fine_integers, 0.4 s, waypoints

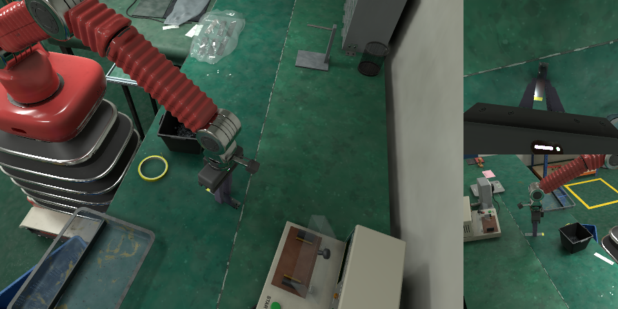R 702 -195 12, 1 0 -100, -36 -93 0, 24. Camera 839 -632 827, -15 57 -81, 97 24 0
70212,-19455,1215,-30841,5820,-86,2357

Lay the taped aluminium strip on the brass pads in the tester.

70208,-19469,2215,-30825,5815,-111,1959
